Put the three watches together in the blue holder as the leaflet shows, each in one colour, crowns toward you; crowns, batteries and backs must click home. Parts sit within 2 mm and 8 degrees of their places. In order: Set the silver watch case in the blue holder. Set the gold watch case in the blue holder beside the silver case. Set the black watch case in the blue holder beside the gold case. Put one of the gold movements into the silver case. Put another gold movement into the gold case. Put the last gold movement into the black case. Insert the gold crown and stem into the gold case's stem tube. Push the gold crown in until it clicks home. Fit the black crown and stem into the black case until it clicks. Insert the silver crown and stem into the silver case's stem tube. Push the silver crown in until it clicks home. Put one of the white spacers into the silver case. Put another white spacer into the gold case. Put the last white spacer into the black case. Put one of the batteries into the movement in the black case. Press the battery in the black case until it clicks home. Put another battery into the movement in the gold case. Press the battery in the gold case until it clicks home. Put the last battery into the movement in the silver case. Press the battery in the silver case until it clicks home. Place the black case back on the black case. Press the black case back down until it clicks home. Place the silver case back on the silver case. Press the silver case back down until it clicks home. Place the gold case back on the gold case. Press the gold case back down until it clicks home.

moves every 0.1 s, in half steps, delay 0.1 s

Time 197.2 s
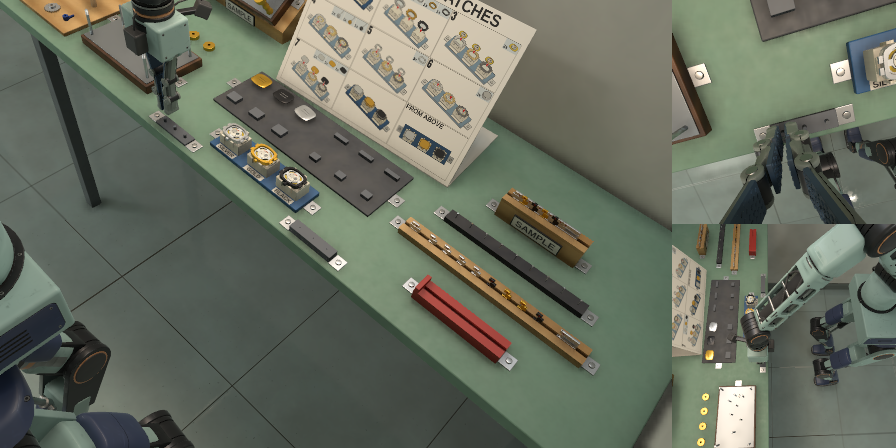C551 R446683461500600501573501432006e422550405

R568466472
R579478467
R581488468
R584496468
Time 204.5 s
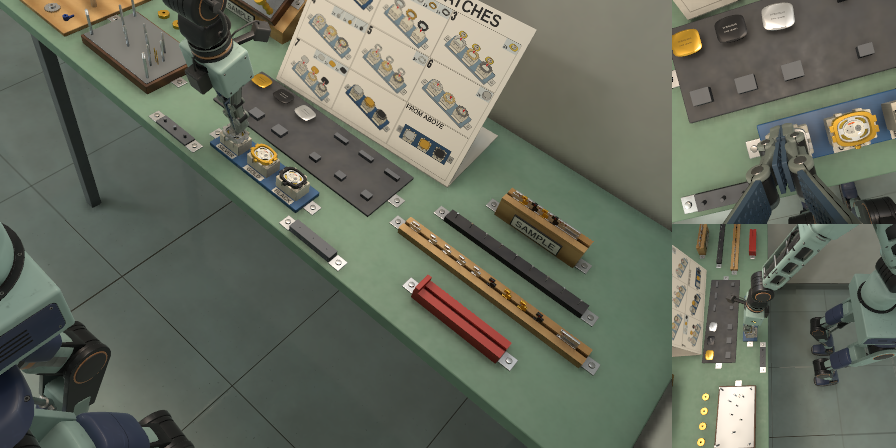C551 R478682450517597520573501432000e433545394

R503500497
hold
hold
R500504500
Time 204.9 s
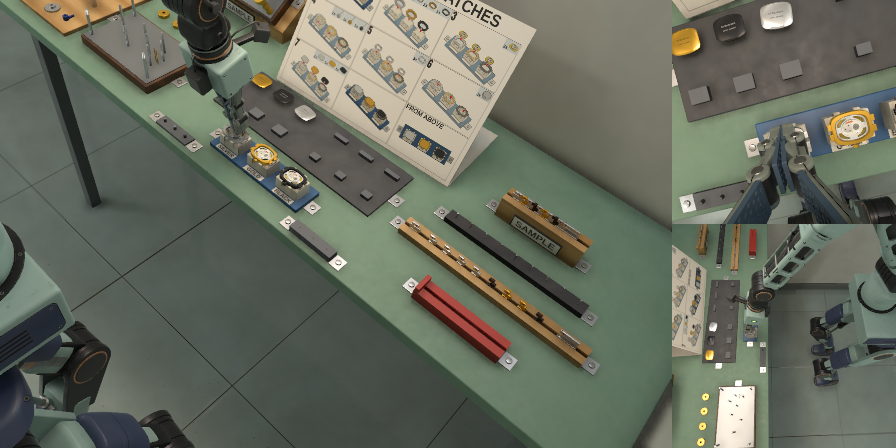C551 R478682449517597520573501432000e433545394

R500506500
R500506500
hold
hold
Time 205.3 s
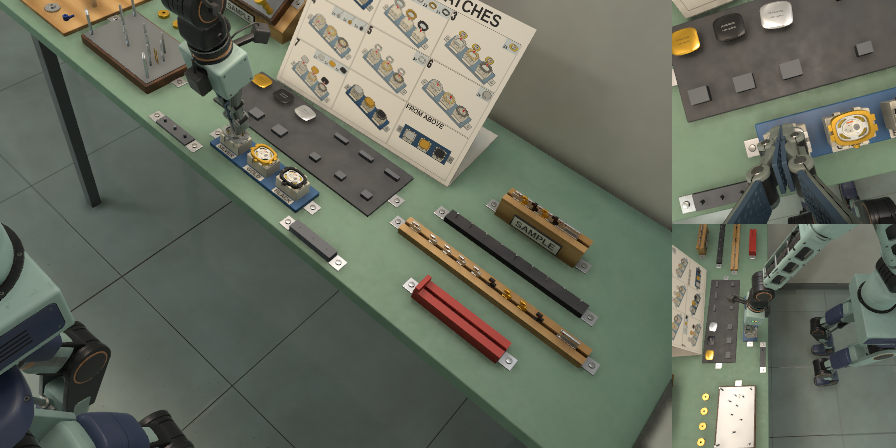C551 R478682449517596520573501432000e433545394

hold
hold
R500498500
R503492500
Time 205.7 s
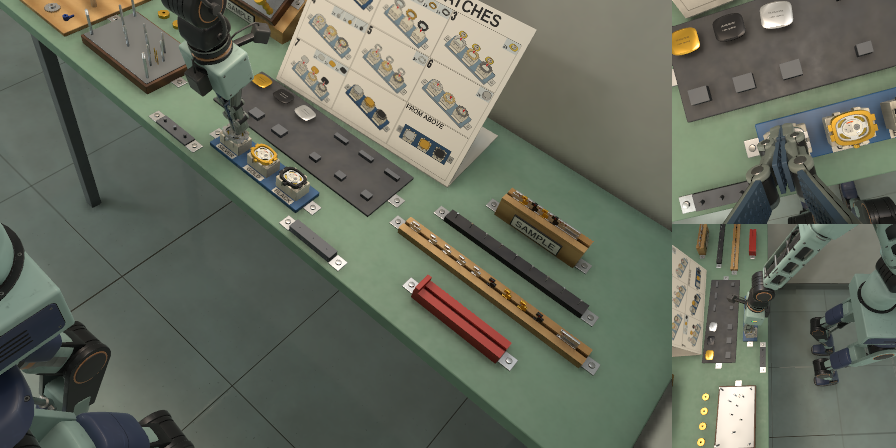C551 R478682449517596520573501432000e433545394

R504488501
R503490503
R503494503
hold
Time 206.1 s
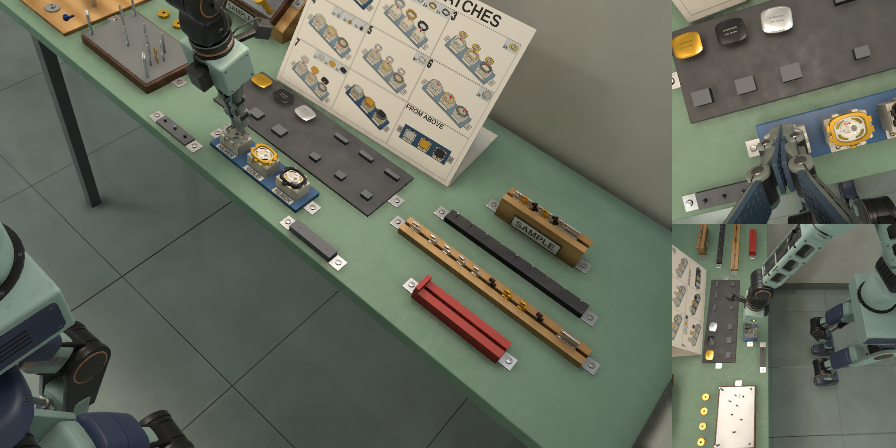C551 R479680450517597520573501432000e433544393

R500500500
hold
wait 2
R497504497
R494506494
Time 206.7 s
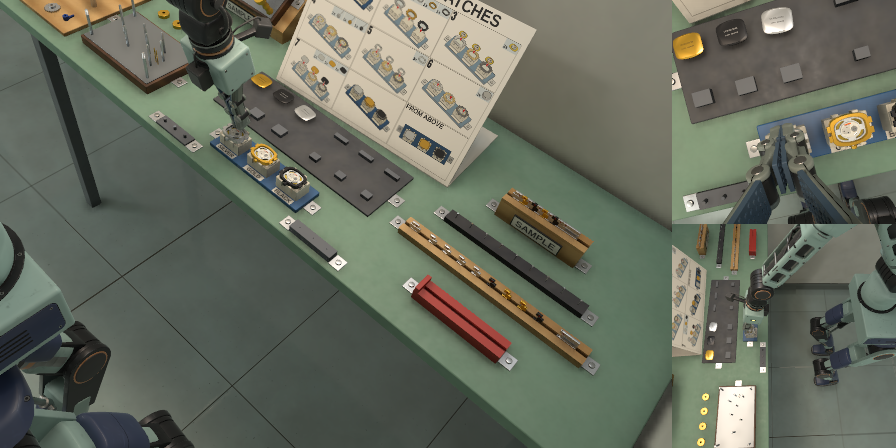C551 R479680450517597520573501432000e432544393

R496506496
R499506499
R500508500
R500510500
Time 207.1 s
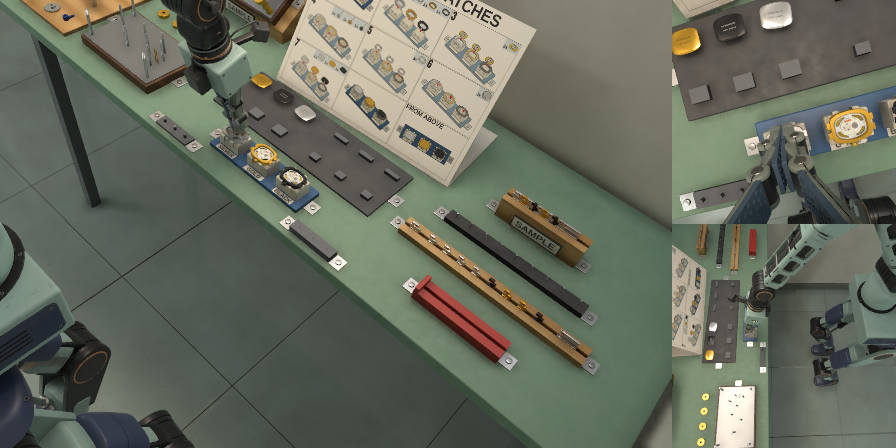C551 R478682449517596520573501432000e433544394

R500508500
R500508500
hold
hold
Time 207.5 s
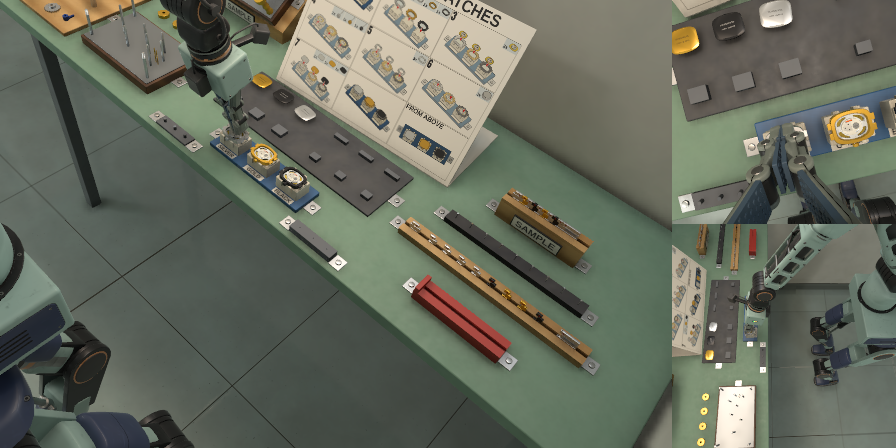C551 R478683449517596520573501432000e433545394

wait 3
R500492500
R503476503499500501540
R511466517
R522470540
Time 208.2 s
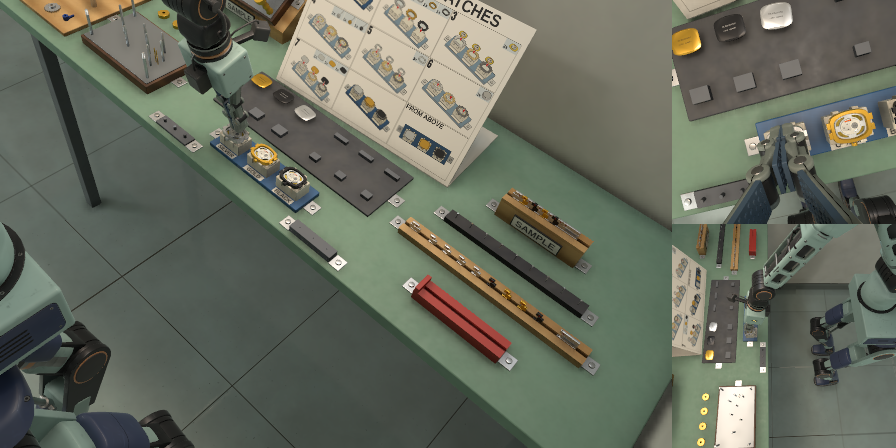C551 R478680449517597519573501432000e432544393

R535482561499500501500
R543492575497500503500e514538545
R546502581e519548554
R545510582499498501500e525554551
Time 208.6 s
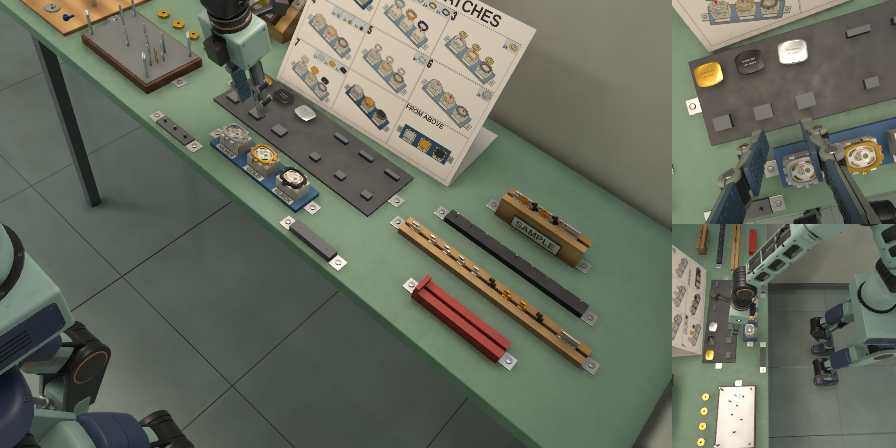C551 R486676463515597518573501432046e435551401

R549518581499500501500e531562551
R545524577499500501500e532568550
R535528561e527558538
R524528541e518546527
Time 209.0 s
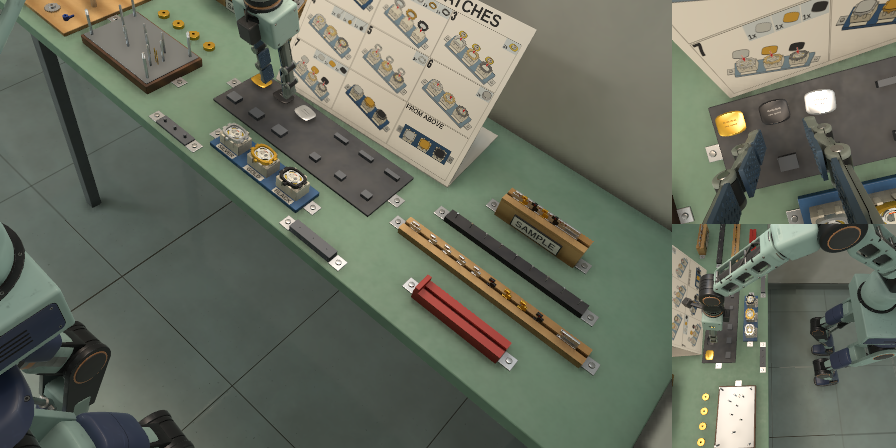C551 R495679478514598516574501432046e440561409

R511522520501500499500e511528514
R504514507
R500506503
hold
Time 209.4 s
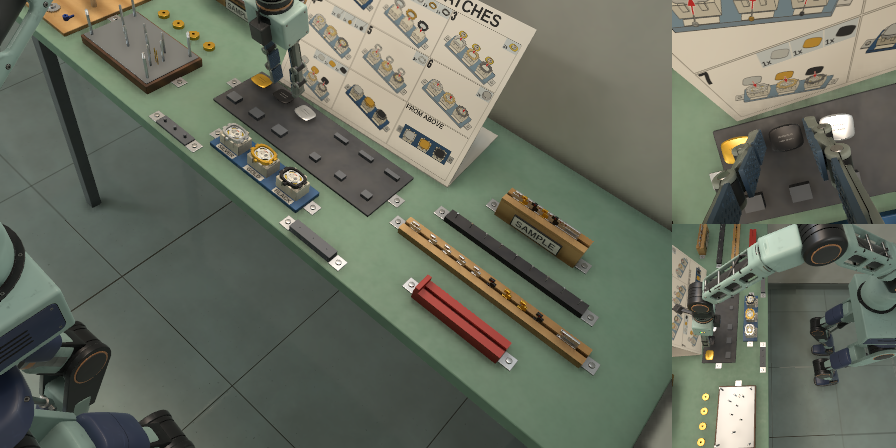C551 R498684484514598516574501432046e443569414

hold
R500500500
R500502500
R499510499
R499518499
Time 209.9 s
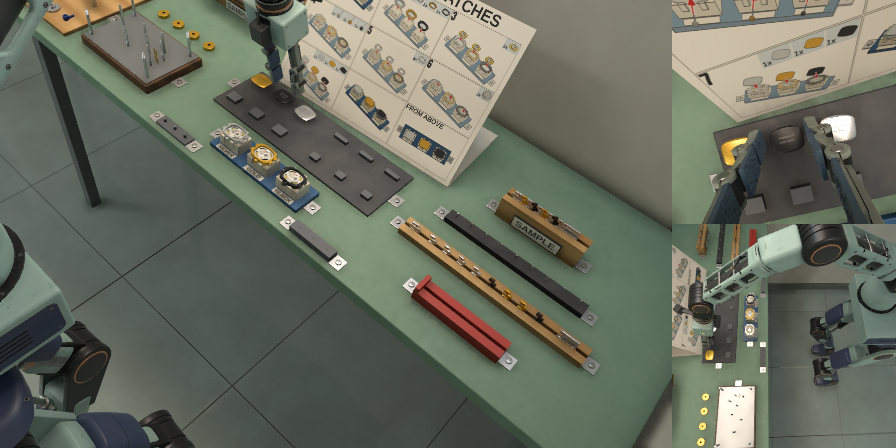C551 R498684484514598516574501432046e443569414

R499520499
R500516500
R500510500
hold
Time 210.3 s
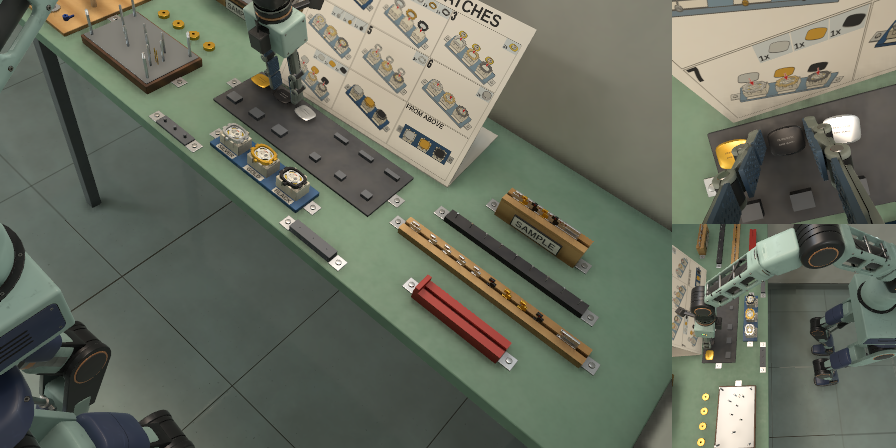C551 R497688484514598516574501432046e443571414

hold
R500498500500500500489
hold
hold
hold
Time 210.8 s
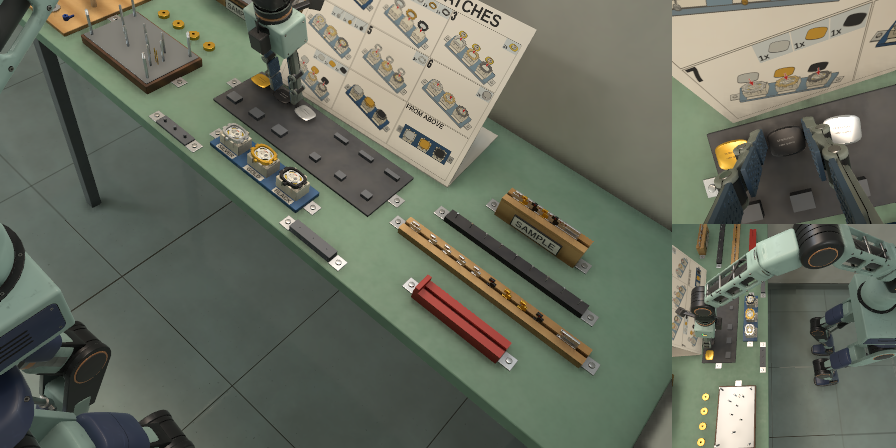C551 R497688484514598516574501432039e444571415

hold
hold
R500488500
R500472497
R502458484
